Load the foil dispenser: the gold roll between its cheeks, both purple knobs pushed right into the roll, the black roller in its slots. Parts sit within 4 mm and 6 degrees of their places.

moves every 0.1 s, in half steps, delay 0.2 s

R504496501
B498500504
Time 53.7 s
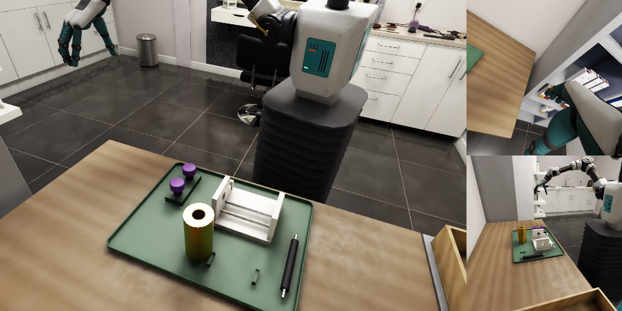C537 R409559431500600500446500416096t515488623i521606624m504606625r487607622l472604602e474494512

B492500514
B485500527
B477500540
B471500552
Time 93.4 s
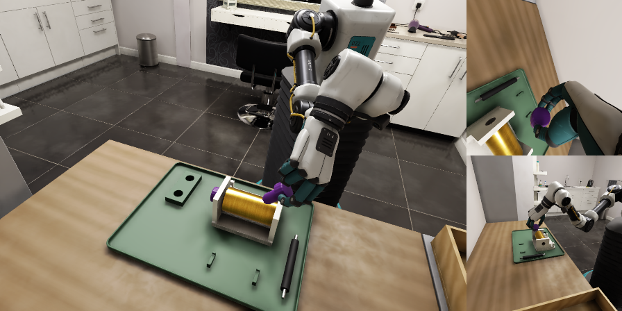C537 R531585341453587517494516402029t514525624i524569625m506569625r490543556l478542551e560586416

R541538508506506538500
R539544509506506538500
R539546509507506536500
R538552511507506536500
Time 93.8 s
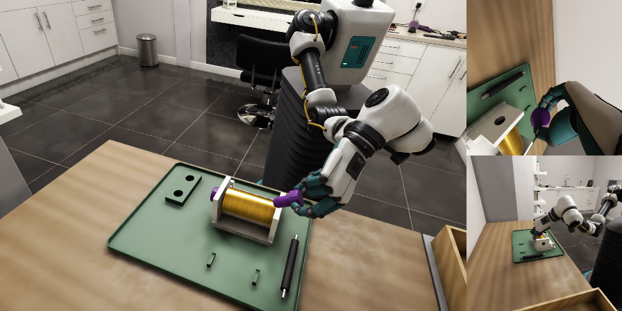C537 R539592342433570524485519403029t514526624i524569625m506569625r490543556l478542551e573591421

R538554511507508536500
R537556513507508536500
R533554512507506536500
R526554512507504533500
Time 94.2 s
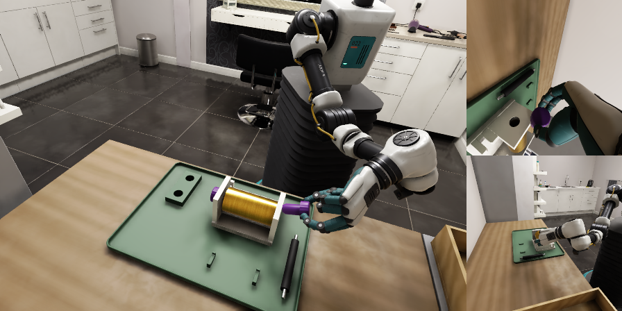C537 R546603344419549532475519405029t514525624i524569625m506569625r490543556l478542551e581595425

R504544512506502521500
R487530513502502508500
R483514511
hold
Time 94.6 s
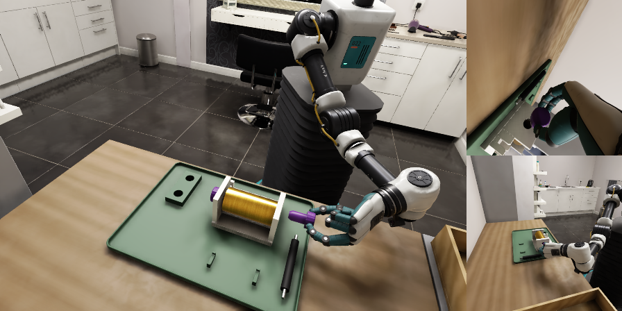C537 R551613346411528536468518407029t514526624i524569625m506569625r490543556l478542551e584595427

R501496503500500500500
hold
hold
R496496502
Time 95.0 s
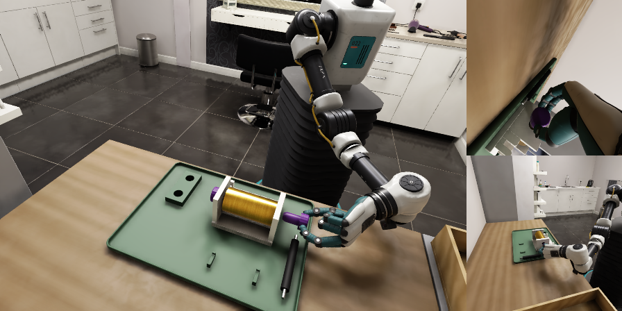C537 R549616347411527537467517407029t514526624i524569625m506569625r490543556l478542551e583597428

R491498503
R487498506
R488498507504500501500
R491496503523500494500
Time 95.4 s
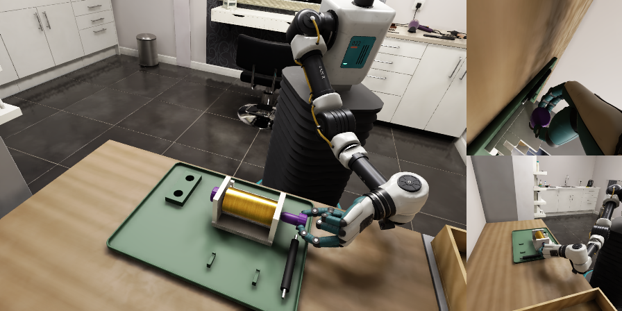C537 R547616347411527537467518407029t514526624i524569625m506569625r490543556l478542551e582597428

R493496503542500487500
R494494501553500482500
R494498501547500483500
R493496503507500497500
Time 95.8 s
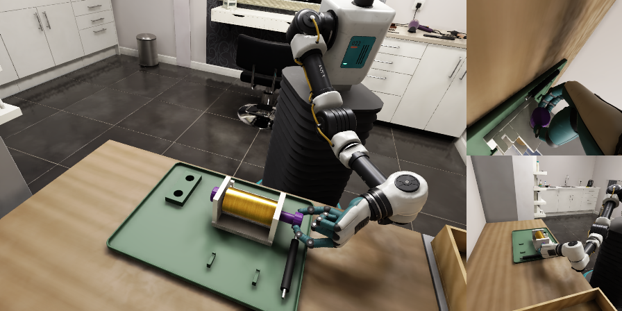C537 R545616348413524542469538413029t515525624i524569625m506569625r490543556l478542551e581595426

R494496508463500512500
R495496511442500519500
R492496509445500519500
R491496506487500506500
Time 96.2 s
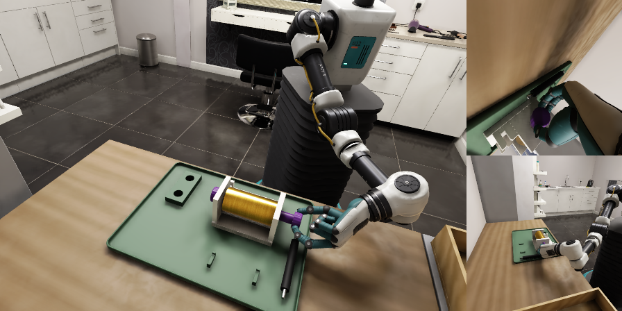C537 R545616348412526540468530410029t514526624i524569625m506569625r490543556l478542551e581597427

R491498503530500491500t504520495i497488497m501490497
R487496501554500483500
R488498504557500480500
R489498505538502487500t499522494m500492497
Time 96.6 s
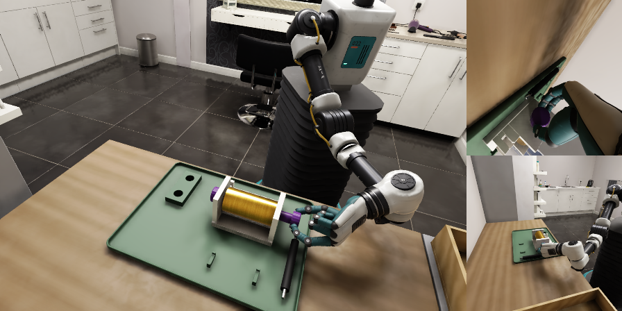C537 R544616348412525541469535412029t516525624i523569625m506568625r490543556l478542551e580597427

hold
hold
R496496507
R496496507494500501500
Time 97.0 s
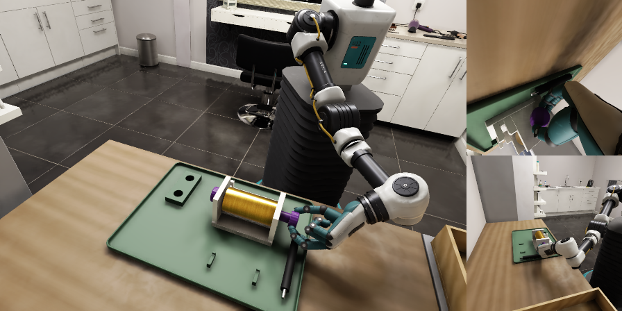C537 R543616348415522547472556422029t517525624i523569625m507568624r490543556l478542551e579589420

R494496508473498508500t498521494
R493494510450498515500
R492494512439498520500
R491494511445498519500
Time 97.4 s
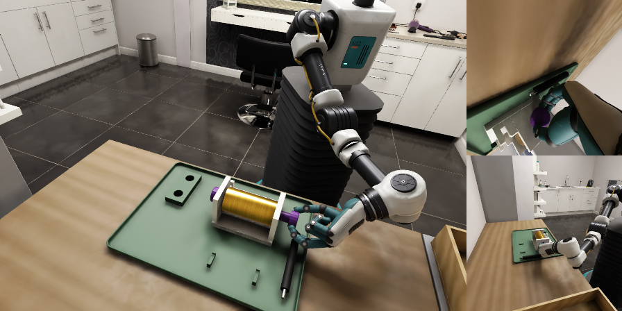C537 R543616349413526542470541414029t514525624i523569625m507569624r490543556l478542551e580596426

R491498506486500507500
R489498502532500492500t503521494m500490497
R487496501555500481500
R489498502553500482500
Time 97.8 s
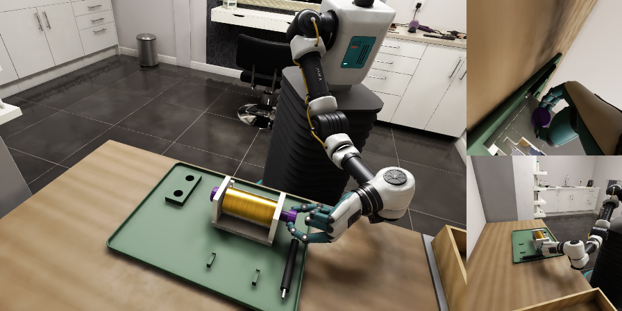C537 R542616349411527537469525408029t514525624i523569625m507569624r490543556l478542551e579602431

R489496505512500496500
R492496509466500511500
R492496512442500519500
R491496511445500519500
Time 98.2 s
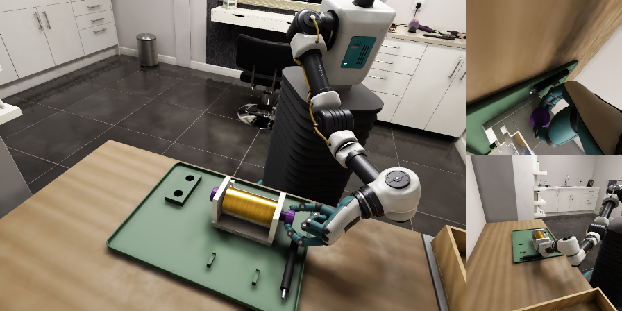C537 R541616349413526541471541413029t514525624i523569625m507569624r490543556l478542551e578597427

R491496506486500507500
R493496503530500491500
R493496500555500481500
R492498502553500482500
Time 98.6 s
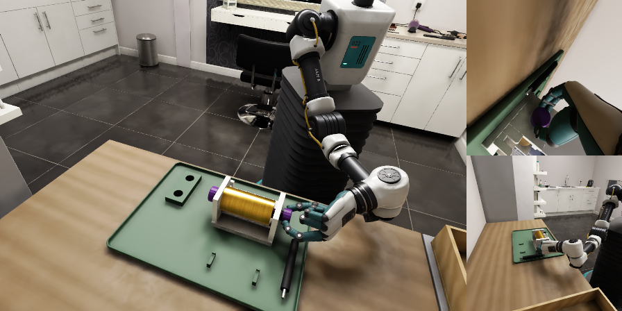C537 R539616350411527537469525408029t514525624i523569625m507569625r490543556l478542551e578603432

R491496506512500496500
R492496509466500511500
R492496512442500519500
R491494511441500521500
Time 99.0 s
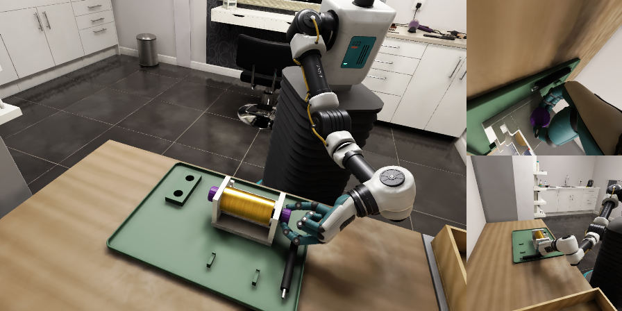C537 R539616350413525542472546416029t515525624i523569625m507569624r490543556l478542551e577596425

R493496507460500514500
hold
R497496505
hold
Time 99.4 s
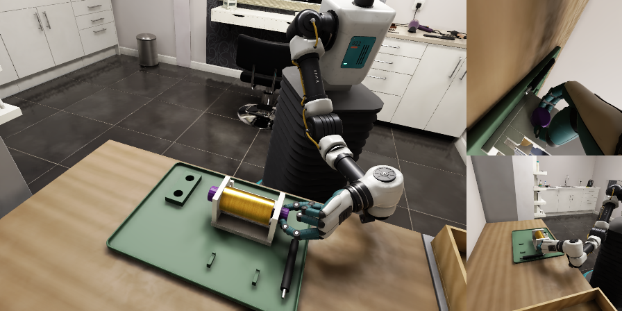C537 R538616351410528534469513406029t514525624i523569625m507569625r490543556l478542551e577605434

Rt502516496i499491498m500493498
Rt501505499i500497499m500498499
Rt500499500i500501500m500501500
Rt500497500i499503500m500503500
Rt500495500i499505500m500505500
Rt501492500i500508500m500508500r500498503l500498504
Rt501492500i501506500m500509501r500497504l500499503
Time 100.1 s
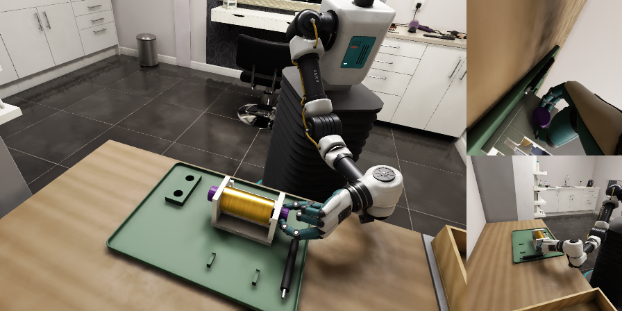C537 R537615351410528534469513406033t514523624i523571625m507571625r490543556l478542551e577605434

Rt501493500i501502500m499508501r500498506l501498506
R504494501t501498500
R521478494t500501500r500500502l500500503
R537460488499502497500m500500501r500500502l500500502
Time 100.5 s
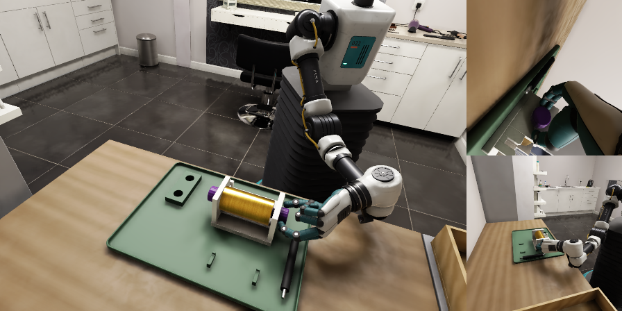C537 R537616351410528534469512406048t515515624i524578625m507578625r490540560l478540554e577606434

R527444484492506490500m500497500r500500502l500500502
R504436483484510485500l501499502
R481448485478512478500r500500502
R470464487475514476500m500499500r500500502
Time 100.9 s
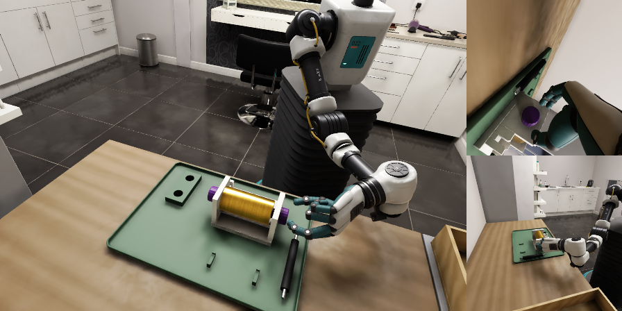C537 R542609348411531535467511406048t515516624i524577625m506580626r490541563l478539558e580601431

R466474487473516475500m500499500
R466476487473516475500
R468476486473516475500
R467478488473516475500
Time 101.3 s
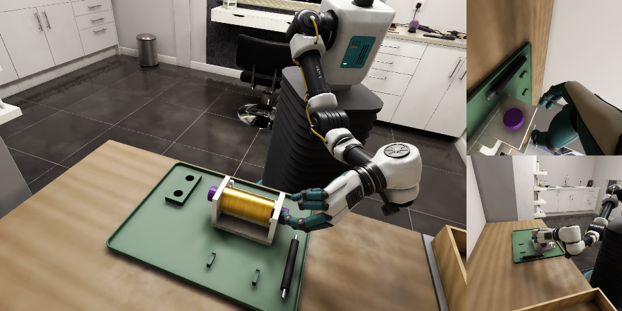C537 R537602345422551536459501409047t515516624i524577625m506578625r490540566l479539559e576596425

R466476490473514475500
R464478488473514475500
R464478488473516475500
R465478491473518475500
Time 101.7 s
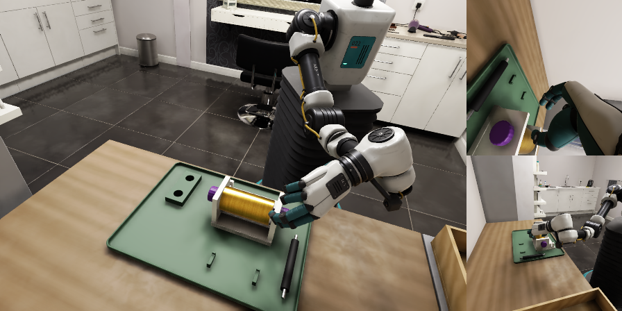C537 R530599342437570532448493415046t515516624i524577625m506578625r490541566l479539559e570593421

R466480494475516476500
R464480493475516476500
R462484496476518475500
R462484499476520475500
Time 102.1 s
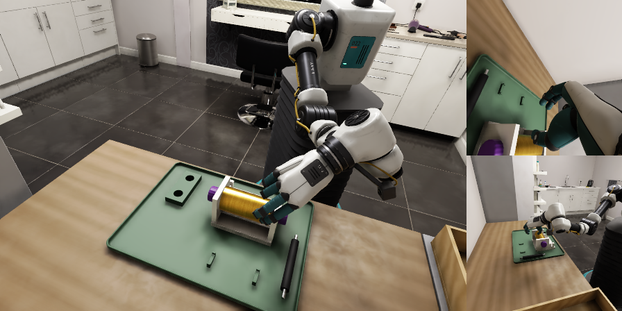C537 R523596339454586524437487424046t515516624i524577625m506578625r490541566l479539559e563590419

R463488502478520476500
R462488503478520476500
R461492508479520474500
R460494510480522475500
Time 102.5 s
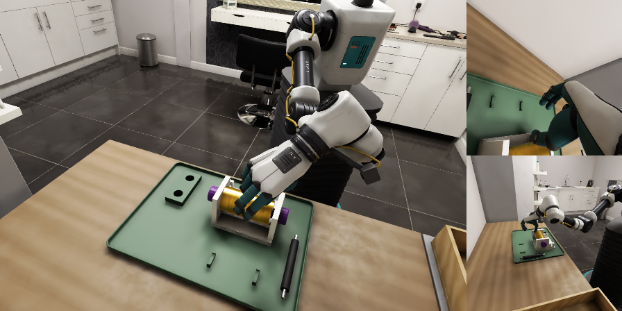C537 R516594338473595513425488435046t515516624i524577625m506578625r490541566l479539559e555588418

R461496512482522473500
R460496514482524473500
R459498518483524475500
R458502523484526477500
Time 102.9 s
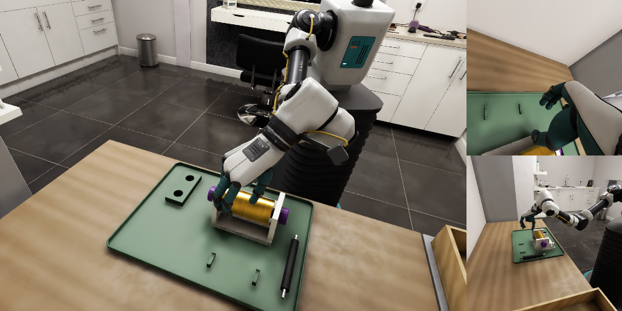C537 R508594339493600501414494450046t515516624i524577625m506578625r490541566l479539559e545588419

R458506527484526477500
R459510533485528478500
R457514539487530480500
R459518545488532482500
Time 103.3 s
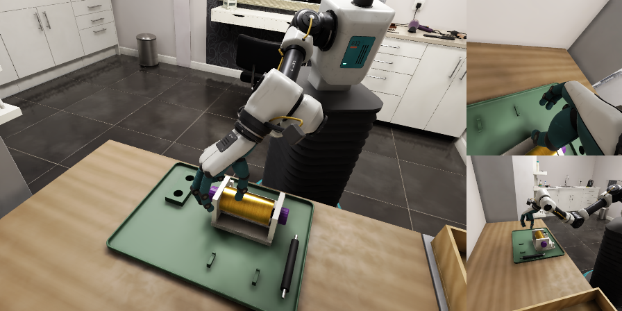C537 R499595343509599488406505466046t515516624i524577625m506577625r490541566l479539559e533590423

R460522553488534485500
R460528560490536486500
R463532564492536490500
R462536568494538491500
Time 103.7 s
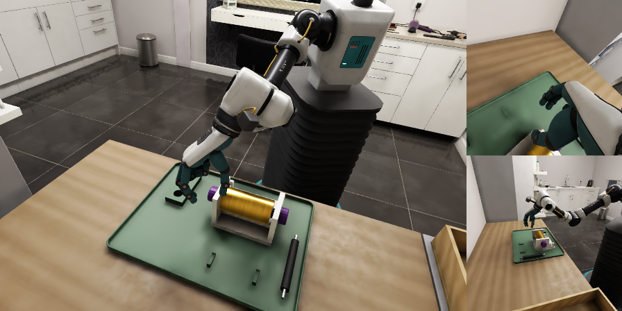C537 R491600351518595476402515488046t515516624i524577625m506577625r490541566l479539559e520593433

R464538569496538492500
R466538566496536492500
R478544548499526494500
R491546525499514497500
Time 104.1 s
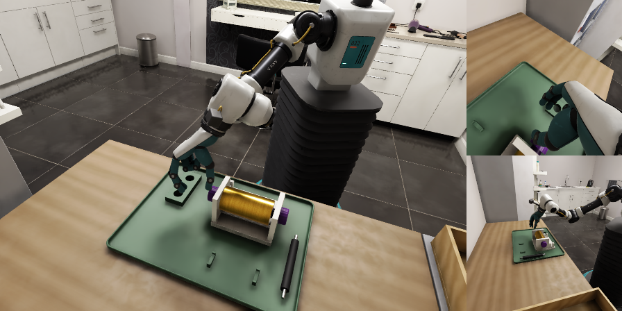C537 R483608364516593466403522513046t515516624i524577625m506577625r490541566l479539559e505594450

R504538508
R513524499
R513510499
hold
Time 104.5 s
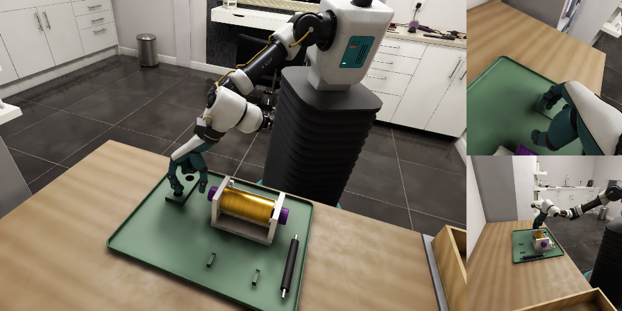C537 R480617371514592463406525525046t515516624i524577625m506577625r490541566l479539559e500594459

hold
hold
R502496501
hold
R504496501
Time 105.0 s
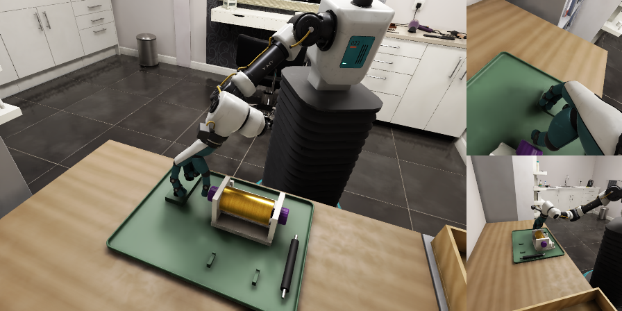C537 R481619370514592463406525525046t515516624i524577625m506577625r490541566l479539559e501596458

R506496499
R508496498
R507496500
R507496500
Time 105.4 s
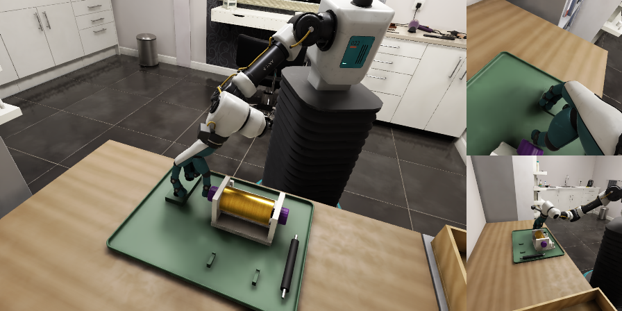C537 R482619370514592463406524525046t515516624i524577625m506577625r490541566l479539559e502596458

R507496500
R507496500
hold
hold
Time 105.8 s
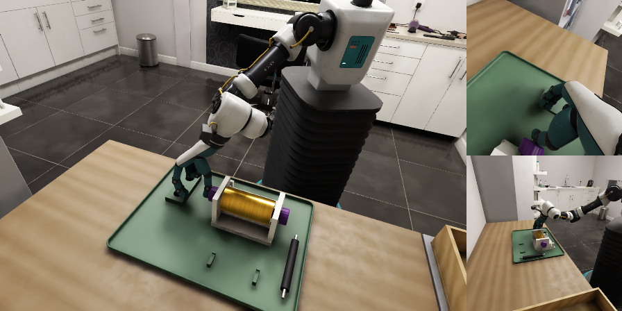C537 R483619369514592463406525525045t515517624i524577625m506577625r490541566l479539559e503597457

Rt500498501
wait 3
R502496501t501499500
hold
hold
R502496501
Rt500499499
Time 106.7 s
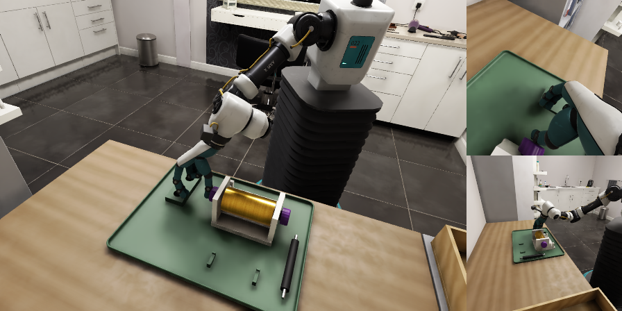C537 R483619369514592463406525525046t515516625i524577625m506577625r490541566l479539559e504598457

R502494501t500506499i500496500m500495500
R494486506
R486470507i500496500m500495500
R491444503499492502500t500503500i500496500m500495500
R504426493499482502500t500503500i500496500m500495500
R520436480497466505500i500496500
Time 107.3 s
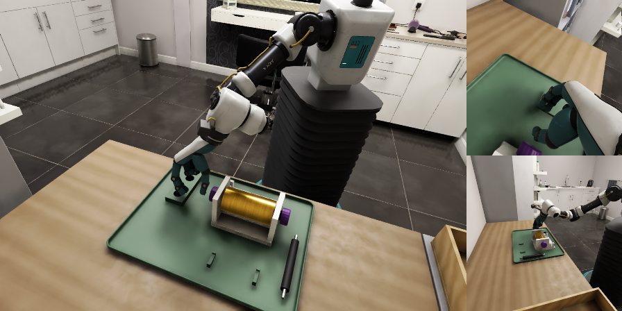C537 R481615370514592463406524525036t515522624i524573625m506572625r490541566l479539559e502595457

R531456468496452507500t500503500i500497500
R537468462494442508500t500504499m500497499
R539470459494438508500t500502500m501500500
R540470462494440508500t500506499i499497500m500497499r500500499
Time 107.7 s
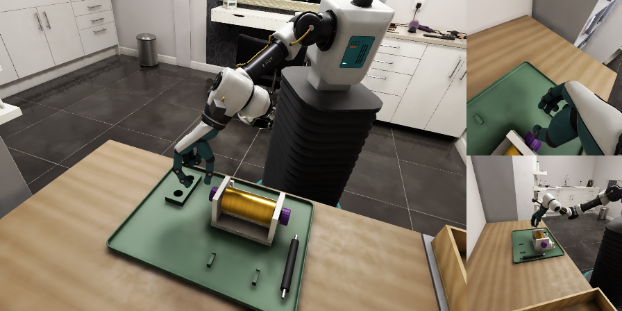C537 R486604365521592466402521497029t515525624i524568625m506568625r490541566l479539559e499591455

R541470460494440508500t500498500i500501500m500501500r500499500
R541470460493438510500t500505499i500497499m500497499r500500499
R540476462493438510500t499497501i500501500m500502501r500500501
R540480464492438509500
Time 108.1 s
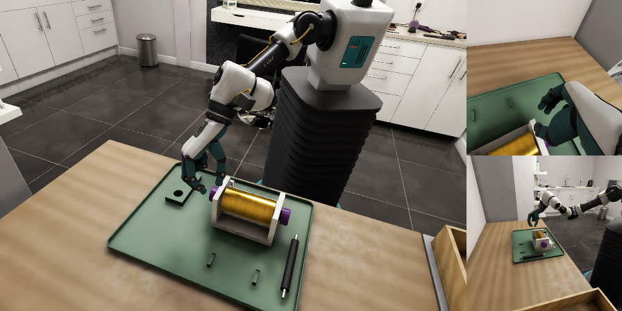C537 R494599356528592474412515455024t515527623i523567625m506566625r490540565l479539559e501591452

R540482464491440511500
R541486467491440511500
R543490468491440511500
R541494470488440511500
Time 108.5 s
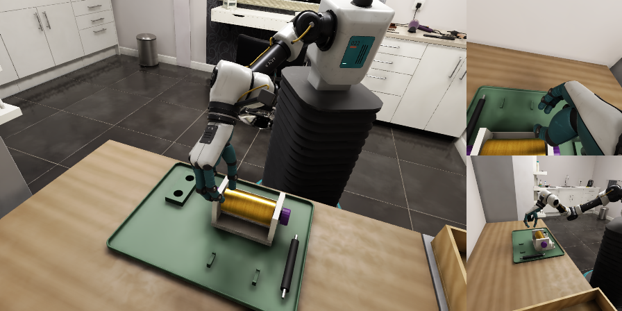C537 R502595348531593483439505421027t515526624i523567625m506568625r490540566l479539559e503590448

R541498470486440510500
R541502474488442511500
R543502475487440513500
R542508477487442513500
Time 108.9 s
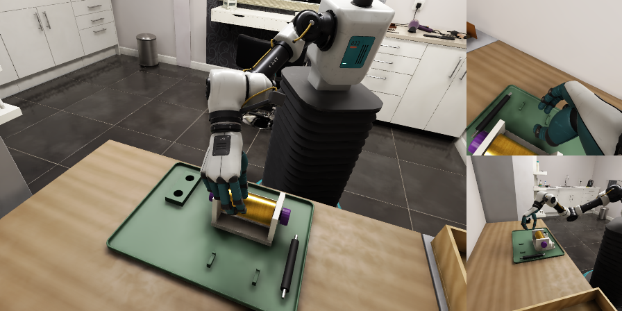C537 R510595341530595489479495402027t515526624i523567625m506568625r490540566l479539559e507590442

R542512477487442513500
R544518481486440514500
R544522484486440517500
R543528485485442519500
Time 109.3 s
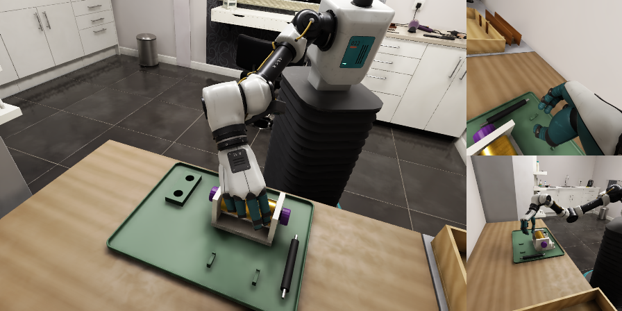C537 R518598336525596492521487403027t515526624i523567625m506568625r490540566l479539559e513589435

R542532487485442519500
R543536490487442520500
R543540493487444520500
R542542494487444520500
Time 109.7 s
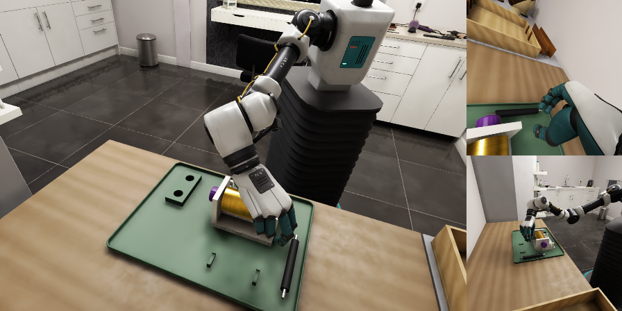C537 R528607332514599491566484426027t515526624i523567625m506568625r490540566l479539559e523586426

R542544494487446520500
R537534495486454517500
R527526499490464512500
R514510500494480508500
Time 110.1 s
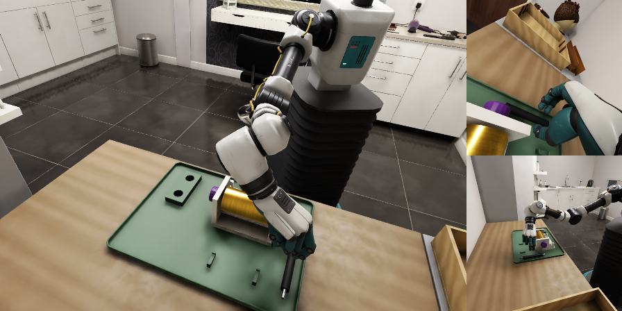C537 R535615330506599487588488454027t515526624i523567625m506568625r490540566l479539559e530583421

hold
hold
hold
hold
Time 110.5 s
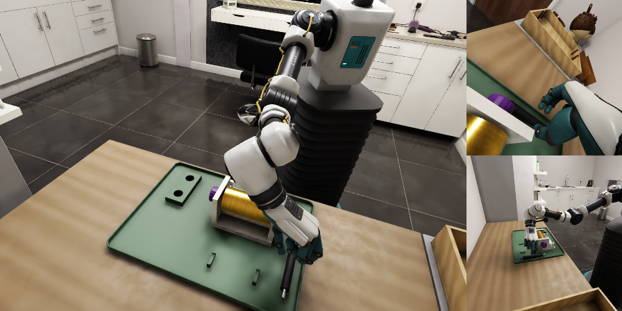C537 R538618329503599484594491466027t515526624i523567625m506568625r490540566l479539559e535581418

R499516504
R499534504
R501536506
R502524504
R499516504
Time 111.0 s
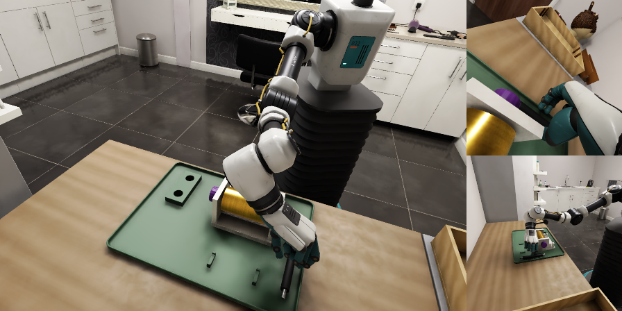C537 R537623330503599484593491465027t515526624i523567625m506568625r490540566l479539559e535582418

R496510507
R496504507
hold
hold
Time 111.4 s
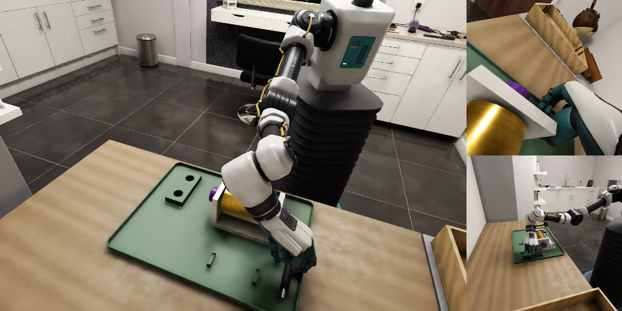C537 R537626330503599484593491465026t515527624i523568625m506568626r490540566l479539559e535583419

R501500503t501497501
hold
Rt501496501
Rt500503501i500496501m500495500
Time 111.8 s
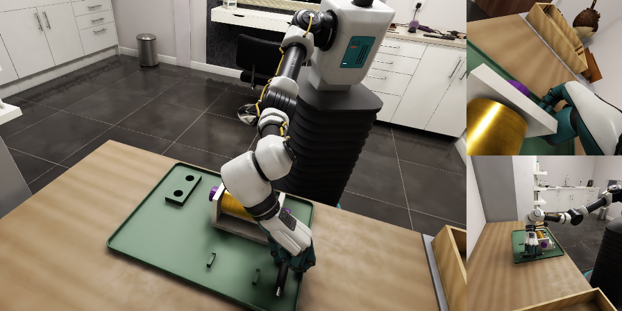C537 R536626330503599484593491465025t515528624i523568625m506568626r490540566l479539559e535583419

Rt500503500i500496500
Rt500504500i500495500m500494500
Rt500505500i500494500m500494500
Rm500494500
Rt500505500i500495500m500499500
